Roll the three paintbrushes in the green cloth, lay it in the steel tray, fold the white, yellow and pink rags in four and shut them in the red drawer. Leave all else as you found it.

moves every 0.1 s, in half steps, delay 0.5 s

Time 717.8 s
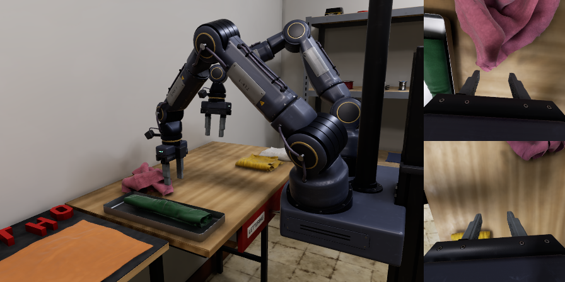C514 R499572547491598485416500555051e576482549 L463599500500600500552500585058e502491452

L497510490
L496510491500500500493
L498506494
L500502497500500500493
L500506500
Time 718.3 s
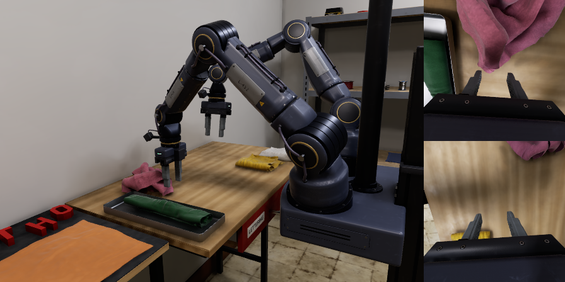C514 R499572547491598485416500555051e576482549 L462601499500600500552500585045e500492452

L497516500500500500493
L497520500
L497518500
L498516501
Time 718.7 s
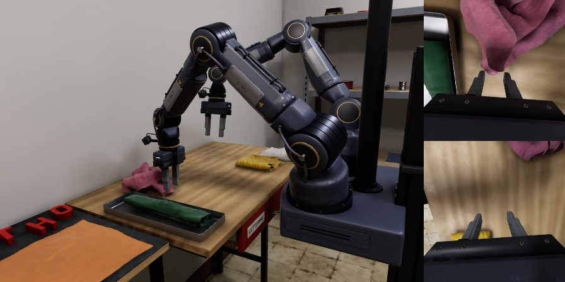C514 R499572547491598485416500555051e576482549 L461603497500600500552500585037e500492452

L498516501
L500508500501500502497
hold
L502504499500500500496
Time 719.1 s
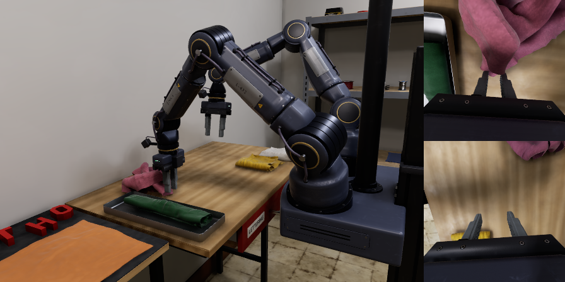C514 R499572547491598485416500555051e576482549 L461606497500600500552500586023e498494453

hold
hold
hold
L502502499500500500497
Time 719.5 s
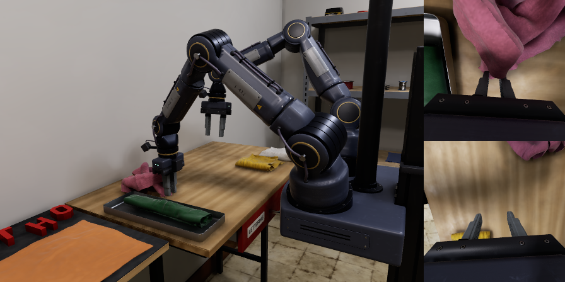C514 R499572547491598485416500555051e576482549 L460609498500600500552500585021e497496454

L502502499500500500497
hold
hold
L503504498500500500495
hold
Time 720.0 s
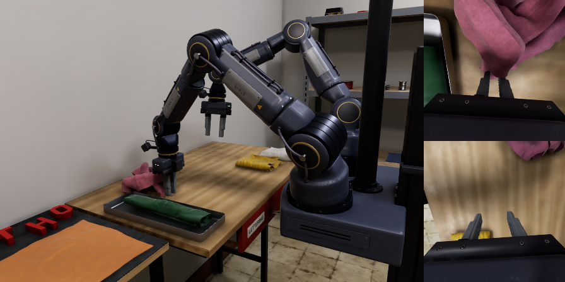C514 R499572547491598485416500555051e576482549 L460609498499600500552500586017e497496454

L503502498500500500497
hold
L502504499500500497497
hold
L502504499500500500500
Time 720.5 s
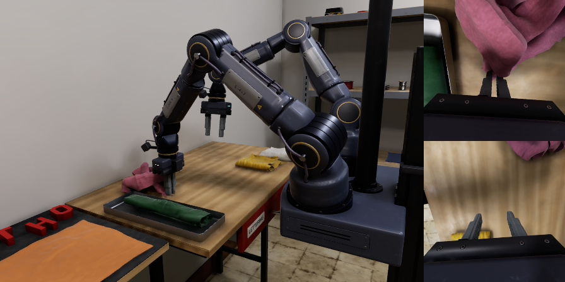C514 R499572547491598485416500555051e576482549 L460609498499600500552500586009e497496454

hold
hold
hold
L503492498
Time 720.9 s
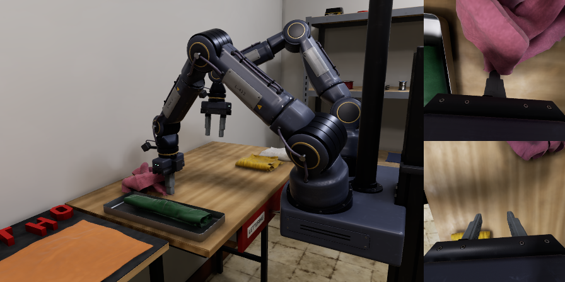C514 R499572547491598485416500555051e576482549 L460609498500600500552500586000e497496454

L505482496
L506476498
L504474499
L503474498
L503476498
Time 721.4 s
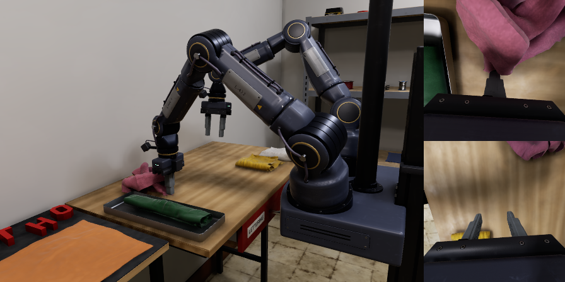C514 R499572547491598485416500555051e576482549 L460609498500600500552500586000e497496454

L504484499
hold
hold
hold
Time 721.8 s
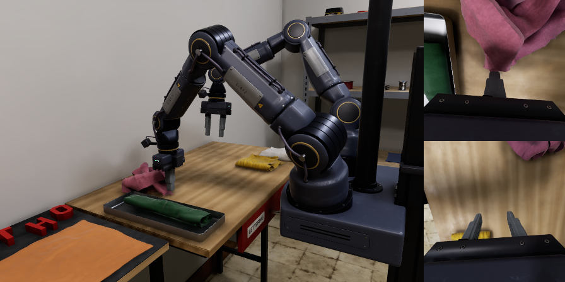C514 R499572547491598485416500555051e576482549 L461605497500600500552500586000e499494452

hold
L503498500500512500510
L504498502500524500508
L505496504500530500500
